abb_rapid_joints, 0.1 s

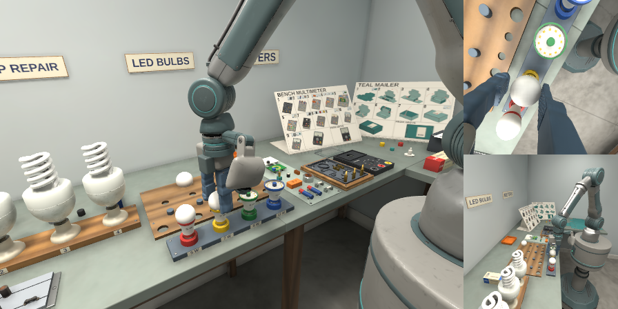R joints -43 25 118 2 40 -59, 361 316 82, -5 -1 -100, -98 -18 5, 55. Torso joints 136. Base. Camera -42 502 385, 82 -43 -37, -48 -87 -6
MoveAbsJ [-43.0,24.9,117.8,2.2,39.5,-59.1], vmax, fine, tool0;
g_MoveTo 55.0;
Set_torso [136.1];
Set_base [0.0,0.0,0.0];

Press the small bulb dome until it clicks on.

MoveAbsJ [-43.0,24.2,117.9,2.2,40.2,-59.0], vmax, fine, tool0;
